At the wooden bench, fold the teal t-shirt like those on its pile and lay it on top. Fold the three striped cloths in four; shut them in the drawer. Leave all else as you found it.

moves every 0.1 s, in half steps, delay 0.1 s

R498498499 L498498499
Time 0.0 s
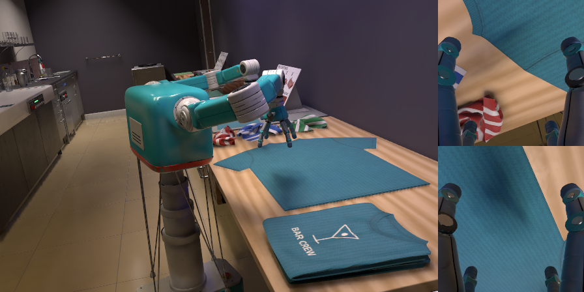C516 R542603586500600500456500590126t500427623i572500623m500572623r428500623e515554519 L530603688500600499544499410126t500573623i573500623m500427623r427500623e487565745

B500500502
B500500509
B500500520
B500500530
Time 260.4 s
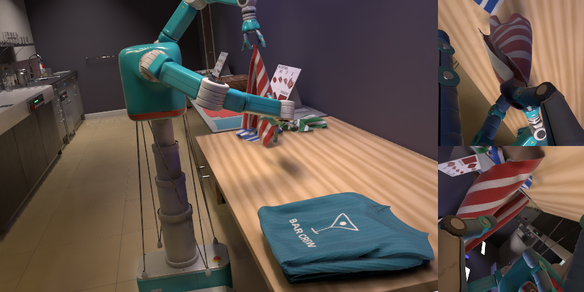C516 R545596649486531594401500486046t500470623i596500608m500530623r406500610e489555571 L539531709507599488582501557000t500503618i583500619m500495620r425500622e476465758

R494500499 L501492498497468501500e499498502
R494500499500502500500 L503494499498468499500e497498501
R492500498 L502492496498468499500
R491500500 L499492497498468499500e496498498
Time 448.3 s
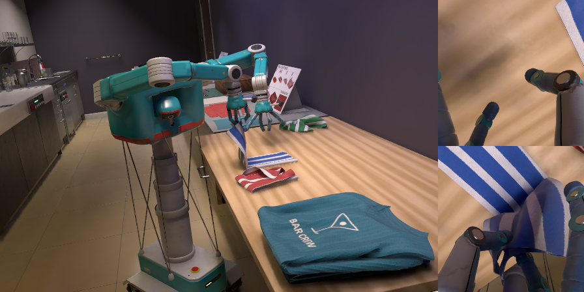C516 R513600644511599502402511482000t500493620i575500622m500504619r425500622e444536609 L544623699504598480535480408046t500530623i596500608m500471623r404500608e546542777

L500496504 B500500503
R496498498 L499498506 B500500506
Re499492502 L498498508 B501500508
R496498500500502500500 L499498511500498500500 B501500509
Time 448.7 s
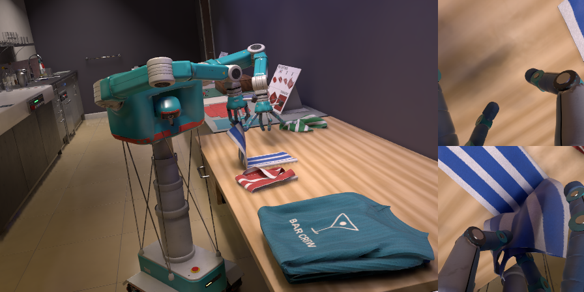C516 R514600644511599502402511482000t500493620i575500622m500504619r425500622e444536608 L544623700504598480535480409046t500530623i596500608m500471623r404500608e546542778

R494496499 L500496509 B500501510
R491496495500502500500 L499496506 B500501510
R490496493500504500500 L500496504 B501501511
R491498491500504500500 L500498504 B501502512
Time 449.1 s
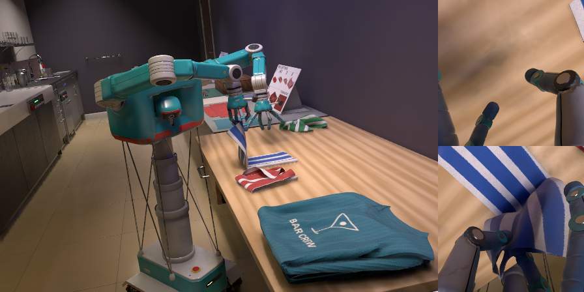C516 R514600645511599502403511481000t500493620i575500622m500504619r425500622e446534608 L544622704505598480538480410046t500530623i596500608m500471623r404500608e543542782

R489498490499504502500 L499498506500498500500 B501502512
R488496489499504502500 L499498506 B501503512
R486496488500506500500 L500498504 B501503513
R487498486500506500500 L502498505 B501504515
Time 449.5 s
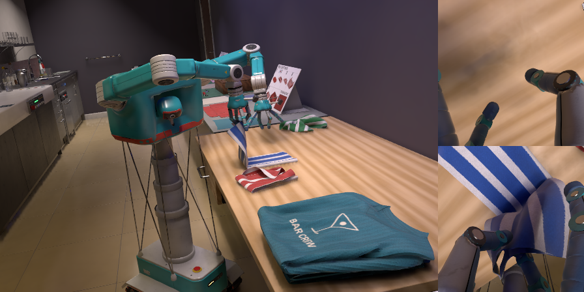C516 R514600645510599502403510480000t500493620i575500622m500504619r425500622e448534606 L545623709506598480542480412046t500530623i596500608m500471623r404500608e540542787

R487498486500506500500 L501496507 B501505516
R487498486500506500500 L500496509 B501505516
R485496485500506500500 L499496506500498500500 B501506517
R483496482500506500500 L500498504 B501507518
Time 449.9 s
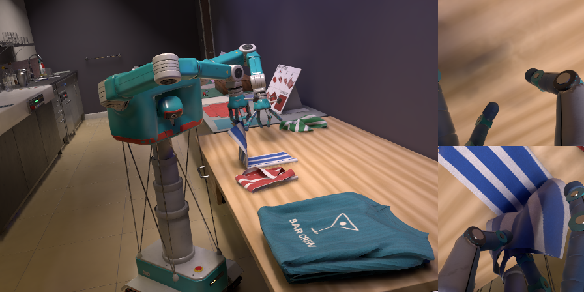C516 R515600646510599502403511480000t500493620i575500622m500504619r425500622e450533603 L545622716507598481547480414046t500530623i596500608m500471623r404500608e535542793

R483498482498506499500 L501498507 B501508519
R483498482500508500500 L501498507 B501508519
R483496482500508500500 L501498507 B501509520
R481496481499508502500e485488485 L501498507 B502510520
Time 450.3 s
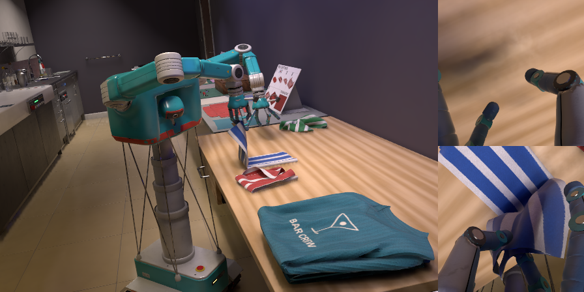C516 R515600646511599502403511480000t500493620i575500622m500504619r425500622e453532600 L544623724508598481553480417046t500530623i596500608m500471623r404500608e529541799

R480498478499508502500 L501496507 B502511521
R480498478500508500500 L502498505 B501512519
R477498474500508500500 B501513521
R475496478500510500500 L498496508500498500500 B501514523
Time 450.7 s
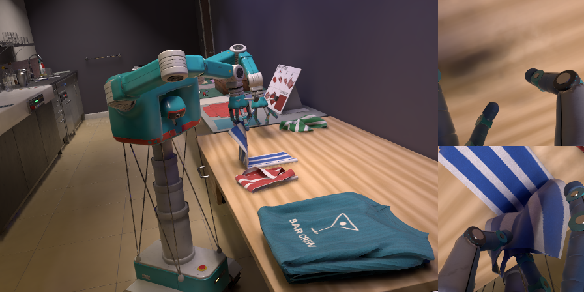C516 R515600646510599502403511479000t500493620i575500622m500504619r425500622e457530597 L543623732509598482558480421046t500530623i596500608m500471623r404500608e523541806

R479496480500510500500 L499498511 B501515522
R479498475500508500500 L501498507 B501516523
R477498474500508500500 L500496504 B501517523
R477498474500510500500 L500496504 B501518523
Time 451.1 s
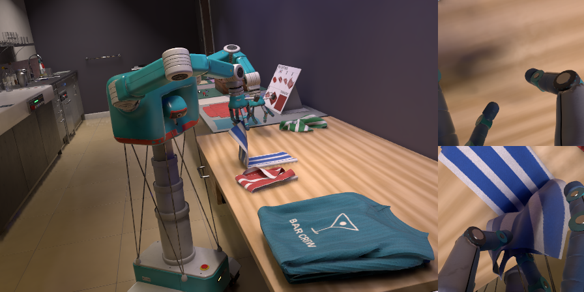C516 R515600647511599502403511479000t500493620i575500622m500504619r425500622e461529593 L542623740510598482564480426046t500530623i596500608m500471623r404500608e514541813

R476496476497510501500e481488481 L499498506 B501518523
R475496475497510501500e481488481 L500498504 B500520523
R475496475500510500500e478490477 L500498504 B500520524
R475496475500510500500e480492478 L498496508 B500521526
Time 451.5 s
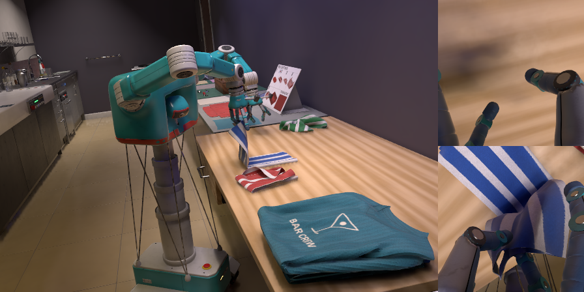C516 R515600646510599501403511479000t500493620i575500622m500504619r425500622e466527590 L539623749512598483569480431046t500530623i596500608m500471623r404500608e506541819

R478496477500510500500e482494479 L500498509 B500523524
R478498473500510500500e479494475 L502498505 B500524524
R474498473500510500500 B500524523
R474496473500510500500 L502496501 B500525522
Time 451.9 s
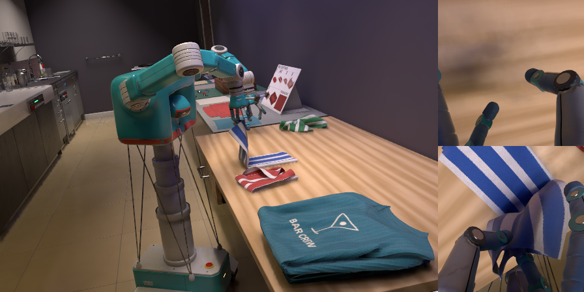C516 R516600647511599502403511478000t500493620i575500622m500504619r425500622e471526588 L536623759513598484575480437046t500530623i596500608m500471623r404500608e496541825

R474496473500510500500 L501496503 B500526523
R476498474499510502500 L500496504 B500527522
R476498474499510502500 L500498504 B499529521
R476498474500510500500 L501498503 B499529520
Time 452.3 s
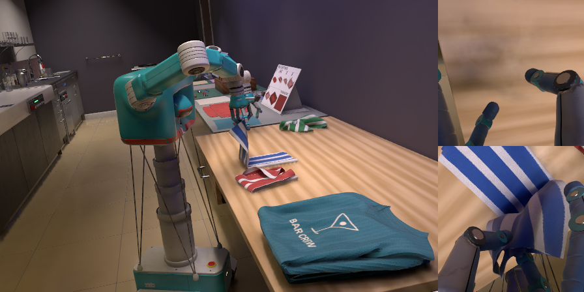C516 R516600647510599502403510479000t500493620i575500622m500504619r425500622e476525585 L533622767514598485579480443046t500530623i596500608m500471623r404500608e488541829

R475496475500510500500 L498496504 B499530524
R477496479500508500500 L499498506 B499531521
R478498477500508500500 B499532519
R477498474500510500500 L502498501 B498533519
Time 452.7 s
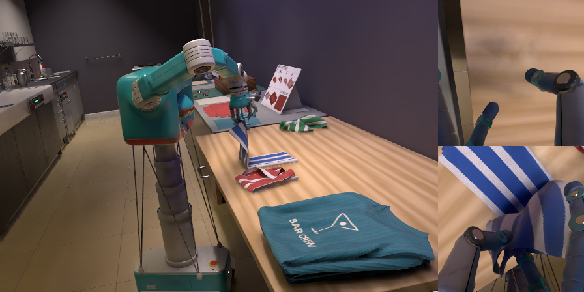C516 R516600647510599502403511479000t500493620i575500622m500504619r425500622e481524582 L529623774515598486583480448046t500530623i596500608m500471623r404500608e479541832

R475498475500510500500 L502496501500502500500 B498534517
R474496477498508499500e480490483 B498535521
R480496483497508501500 L497498505 B498536517
R482498479499508502500 L502498501 B498537515
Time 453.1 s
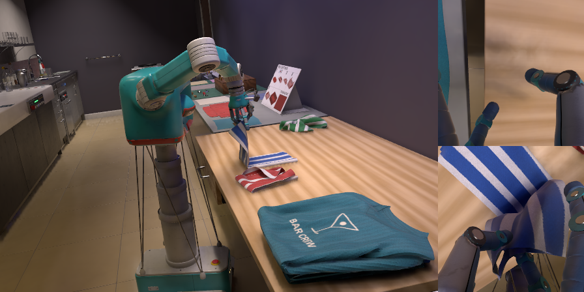C516 R515600646511599502403511479000t500493620i575500622m500504619r425500622e485523581 L525622780516598487586480453046t500530623i596500608m500471623r404500608e471541835

R478498477500508500500 L502496501 B498537516
R479496480500508500500 B497538514
R481496481500508500500 L502498501 B497539513
R480498483500506500500 L499498502 B497539517
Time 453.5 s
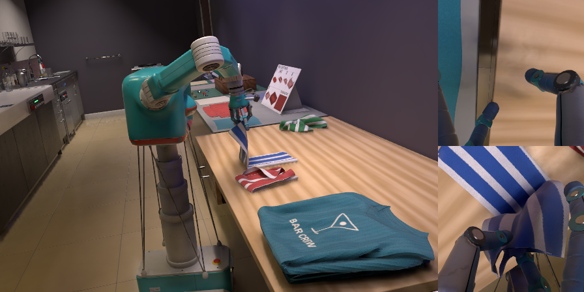C516 R515600645510599502402510481000t500493620i575500622m500504619r425500622e488523579 L523623785516598488588480457046t500530623i596500608m500471623r404500608e465541836

R484498487500506500500 L497498505 B497540513
R483498484500506500500 L502498501500502500500 B497541511
R482496483500506500500 B497541512
R485496485500506500500 L500496500 B497542509
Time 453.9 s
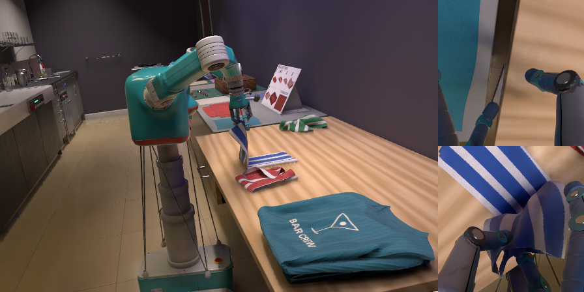C516 R515600646510599502403511480000t500493620i575500622m500504619r425500622e492523578 L519623789517598489590480461046t500530623i596500608m500471623r404500608e459541838

R487498486500506500500 L503498499 B496543509
R486498488500504500500 L503498499501502498500 B496543508
R487496491500504500500 B496544510
R492496494 L498498504 B496544508
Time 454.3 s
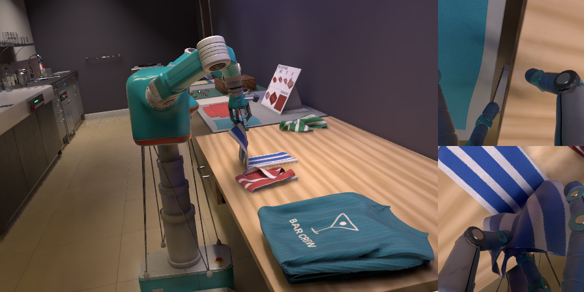C516 R515600645511599502402511481000t500493620i575500622m500504619r425500622e493523577 L518623791517598489590480462046t500530623i596500608m500471623r404500608e456541838

R492498494500502500500 L500498500 B495544506
R489498492500502500500 B495545506
R492496494500502500500 B495545507
R496498498 B495545505
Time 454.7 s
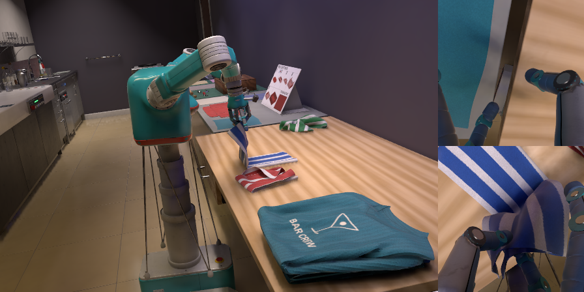C516 R514600644511599502402511482000t500493620i575500622m500504619r425500622e494523576 L517623793518598490591480464046t500530623i596500608m500471623r404500608e454541838

R495498497500502500500 L501496498
L501496498
L501498498500502500500
L500498500
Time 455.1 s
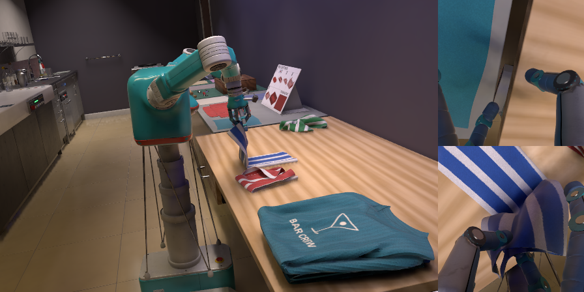C516 R514600644510599502402511482000t500493620i575500622m500504619r425500622e494523575 L517623793518598490591480464046t500530623i596500608m500471623r404500608e454541838

R496496498
L498496499
R496496498500502500500 L501496498
R498498499
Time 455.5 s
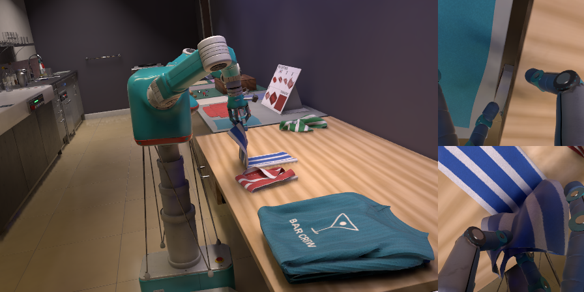C516 R514600644510599502402511482000t500493620i575500622m500504619r425500622e494523575 L517623793518598490591480464046t500530623i596500608m500471623r404500608e454541838

L501498498
hold
hold
B500500500
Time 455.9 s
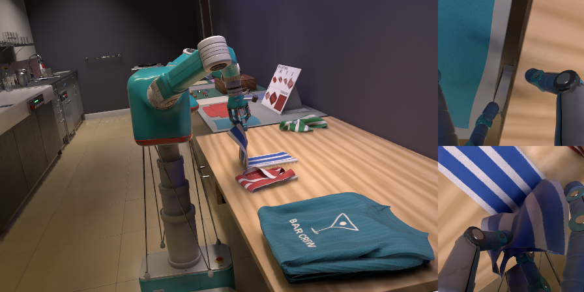C516 R514600644510599502402510483000t500493620i575500622m500504619r425500622e494523575 L517623793518598490591480464046t500530623i596500608m500471623r404500608e454541838

R504498502499500502500
R515500501499500506500
R525500509498498512500 L491498504500498500500
R530502511499498515500
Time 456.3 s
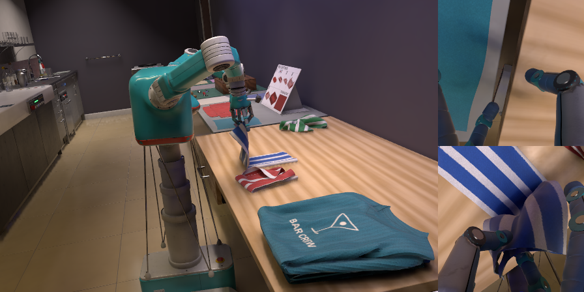C516 R517600644507600501402507483000t500493620i575500622m500504619r425500622e496523576 L518623792517598490591480464046t500530623i596500608m500470623r404500608e455541838

R537506508497500519500 L500498500500500500500
R542510506496500520500 L505498498
R541512508498500521500
R539512507498500521500 L498496499
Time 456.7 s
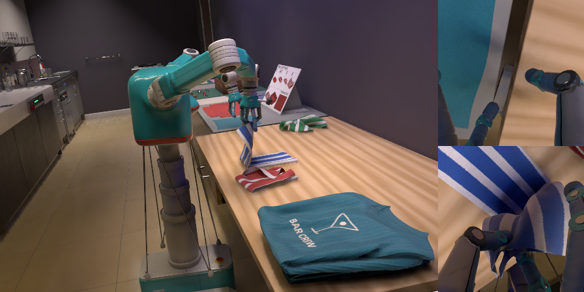C516 R525602646493600499402492482000t500493620i575500622m500504619r425500622e502526581 L517623793517598490591480464046t500530623i596500608m500470623r404500608e454541838

R538514504495500522500
R540516505495500522500e535524541 L501498498500502500500
R539518507496500520500e532522542
R537520506497500514500
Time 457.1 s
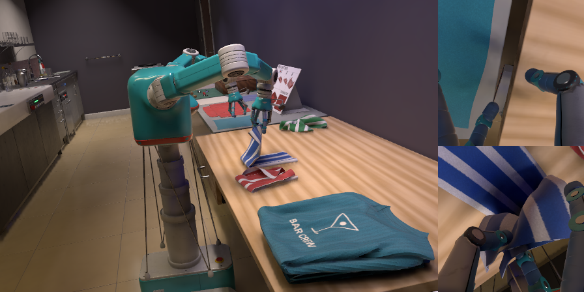C516 R533606648476597496405475483000t500493620i575500622m500504619r425500622e509531589 L517623792517598490591480463046t500530623i596500608m500470623r404500608e454541838

R536522505498500512500
R533524506499500511500
R533526506498500508500
R531528505498500508500
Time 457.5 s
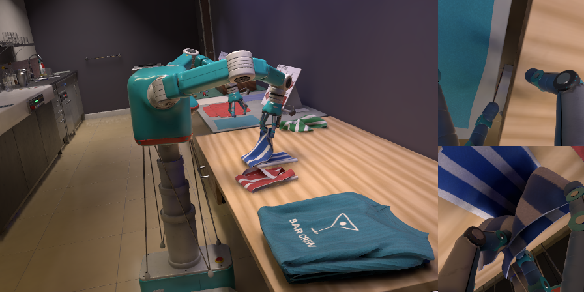C516 R541611649467594494407466483000t500493620i575500622m500504619r425500622e515537597 L517623792517598490591480463046t500530623i596500608m500470623r404500608e454541838

R528530506499500511500
R527530505499500511500
R527532505498500508500
R527532505498500508500
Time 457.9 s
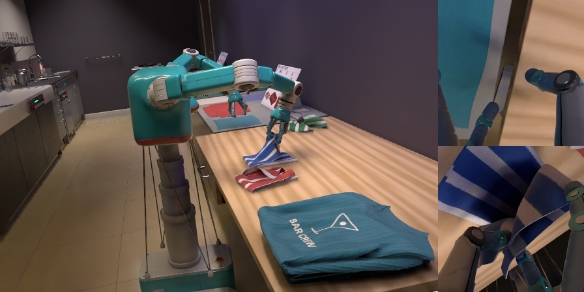C516 R547618650459591493410459484000t500493620i575500622m500504619r425500622e519546605 L517623792517598490591480463046t500530623i596500608m500470623r404500608e454541838

R525534504498500508500e514538546
R523534503499500506500e512536545
R520532504499500506500
R517532502499500506500
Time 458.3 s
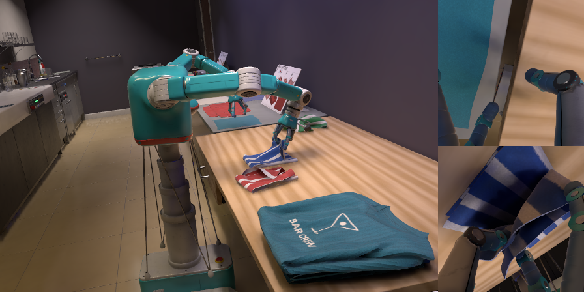C516 R553626651454588492413453484000t500493620i575500622m500504619r425500622e522554614 L517623792517598490591480463046t500530623i596500608m500470623r404500608e454541838

R512526502
R508518502499500502500
R506508501499500502500
R502502501
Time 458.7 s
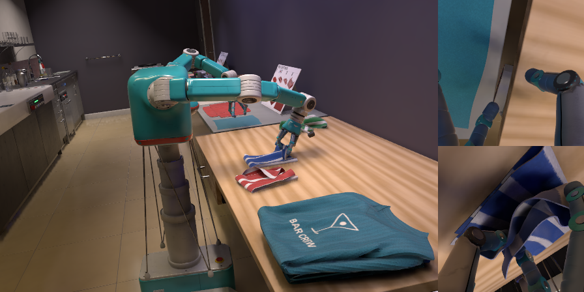C516 R556632652451587491415450484000t500493620i575500622m500504619r425500622e522561621 L517623792517598490591480463046t500530623i596500608m500470623r404500608e454541838

hold
hold
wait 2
Rt500520485i501500500m500473475r499500500
Rt500509493i508500496m500485488r492500496
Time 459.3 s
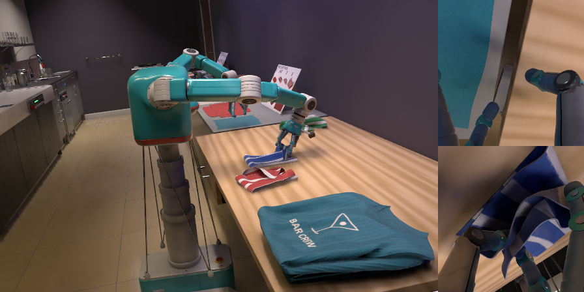C516 R556632652451587491415450484000t500493620i575500622m500504619r425500622e522562622 L517623792517598490591480463046t500530623i596500608m500470623r404500608e454541838

Rt500493501i515500491m500506501r486500492
Rt500485503i515500490m500518504r488500493
Rt500483504i511500493m500521505r489500493
Rt500489503i507500495m500516504r491500493
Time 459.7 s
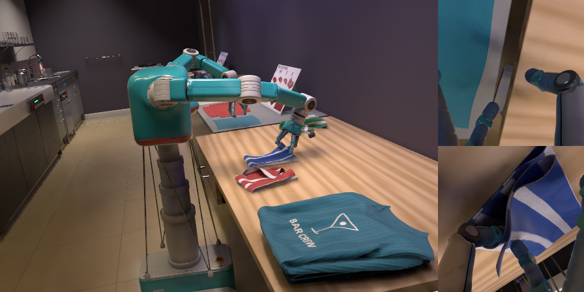C516 R556632652451587491415450484008t500487621i587500615m500509620r414500616e522562622 L517623792517598490591480463046t500530623i596500608m500470623r404500608e454541838

Rt500496501i505500496m500507502r493500494
Ri504500497m500501500
Rt500501500
hold
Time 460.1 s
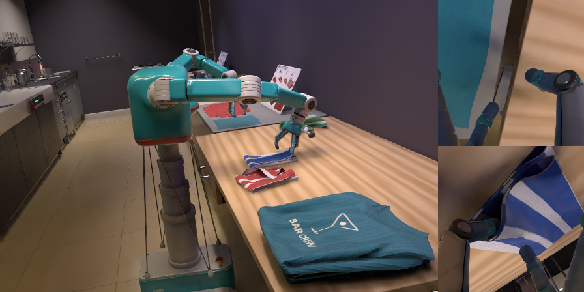C516 R556632652451587491415450484033t500477624i596500609m500523623r405500609e522562622 L517623792517598490591480463046t500530623i596500608m500470623r404500608e454541838

hold
R508496502501500494500
R520492504502500488500t500499500m500501500
R529486504504500480500
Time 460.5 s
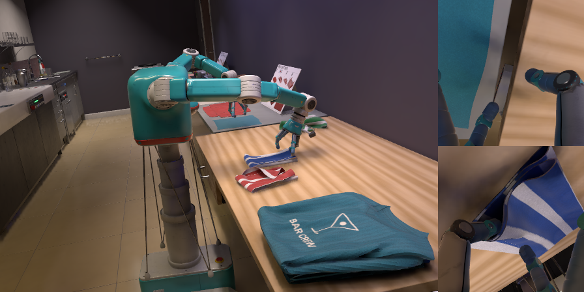C516 R558632652454588492413453484032t500477624i597500608m500523623r404500608e522562622 L517623792517598490591480463046t500530623i596500608m500470623r404500608e454541838

R533480506503500472500t500498500m500502500
R530468507504500471500
R523456508506500472500t500497500m500503500e498448470
R518448509505500473500m500502500e495442470
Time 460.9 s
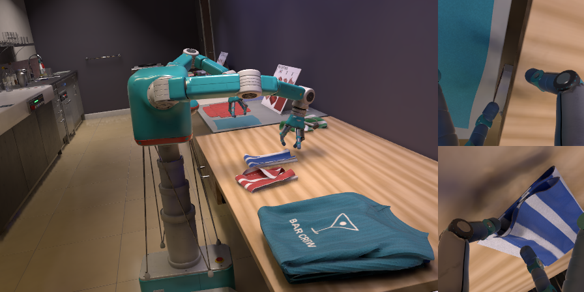C516 R565627654471596495406471483036t500475624i597500608m500525623r404500608e522556618 L517623792517598490591480463046t500530623i596500608m500470623r404500608e454541838

R511446510505500478500m500502500
R502448513505502482500
R499446515507504483500t500499500m500501500
R494448520507506486500m500501500
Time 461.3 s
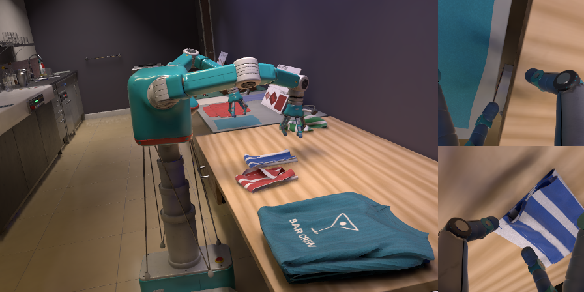C516 R567616657487599499402487483040t500473624i597500608m500527623r404500608e521545612 L517623792517598490591480463046t500530623i596500608m500470623r404500608e454541838

R491450525508506489500m500501500
R489454530509504491500e491470491
R489456533509504491500t500499500m500501500e491470495
R488460536507506490500e492472498
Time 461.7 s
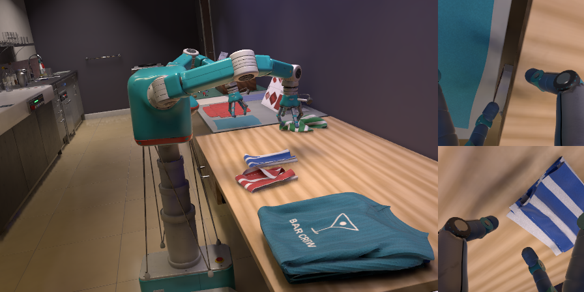C516 R566606663496600506401496486041t500473624i597500608m500527623r404500608e518538608 L517623792517598490591480463046t500530623i596500608m500470623r404500608e454541838

R485462537507506490500m500501500e492474498
R486466535506504492500e493478501
R485474533506504494500e495484504
R489480526505502496500
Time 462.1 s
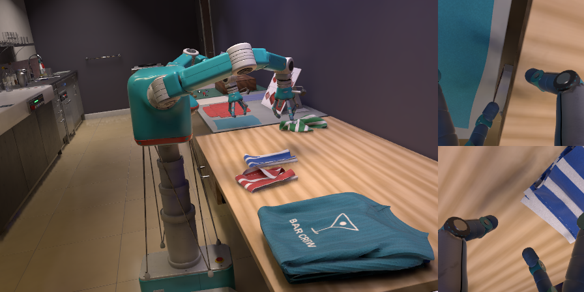C516 R563599670502599511401503490043t500472624i597500608m500528623r404500608e517532608 L517623792517598490591480463046t500530623i596500608m500470623r404500608e454541838

R491486518504502497500
R495490509
R496494503501500498500
hold
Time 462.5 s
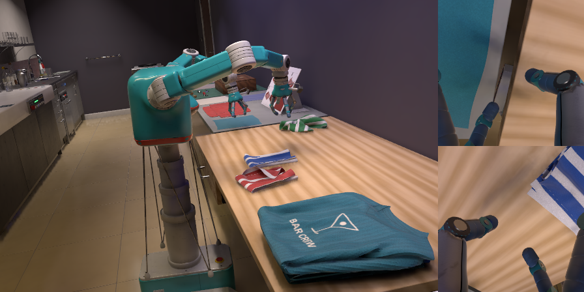C516 R562596674504599513401506491043t500472624i597500608m500528623r404500608e517530609 L517623792517598490591480463046t500530623i596500608m500470623r404500608e454541838

hold
L504494497500492500500
L510490494499482502500
L517486489498474504500
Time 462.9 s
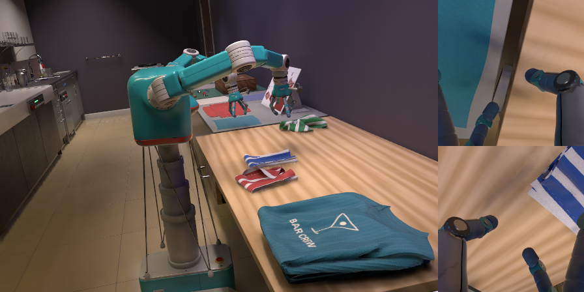C516 R561596674505599513401506491043t500472624i597500608m500528623r404500608e516530609 L518622792518598490592480467046t500530623i596500608m500470623r404500608e455541838

L524482485497470505500
L525482486497466505500
R498498499 L525482484497462505500m500499500
L526482484498462504500
